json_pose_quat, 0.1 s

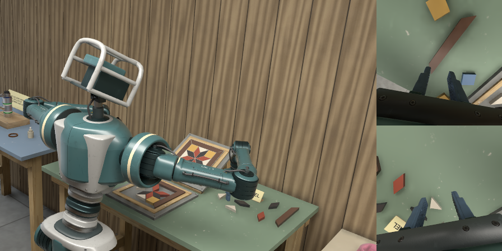R 458 -340 97, 0 0 -100, -86 51 0, 52. L 378 340 97, 0 0 -100, 35 -94 0, 36. Base. Camera -975 -1076 923, 78 54 -32, 59 -80 8
{"right": {"position": [0.458, -0.340, 0.097], "rotation": [0.001, 0.495, -0.869, -0.001], "gripper": 0.052}, "left": {"position": [0.378, 0.340, 0.097], "rotation": [0.001, 0.984, 0.176, 0.001], "gripper": 0.036}, "base": [0.000, 0.000, 0.000]}

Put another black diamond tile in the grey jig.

{"left": {"rotation": [0.001, 0.984, 0.176, 0.000]}, "base": [0.002, -0.031, 0.104]}
